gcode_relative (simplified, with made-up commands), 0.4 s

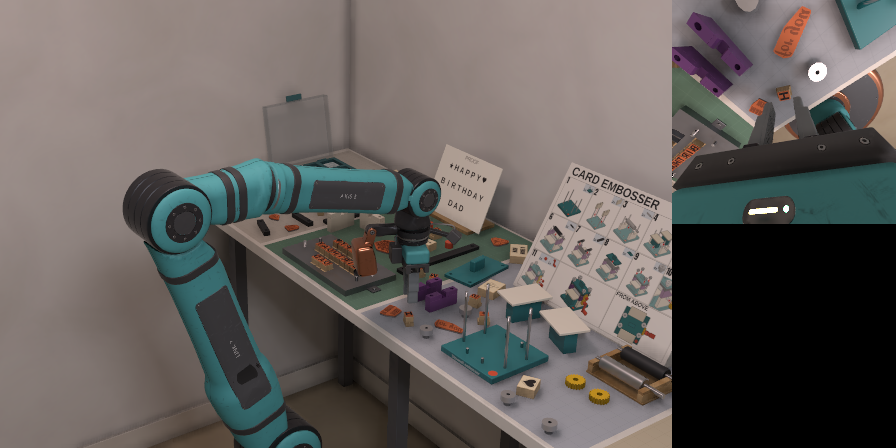R 375 -109 873, 0 0 -100, -73 -68 0, 27. Camera -1311 -1061 1904, 75 51 -41, 56 -83 0

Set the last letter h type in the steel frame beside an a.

G91 G1 X0.1 Y0.1 Z-10.7
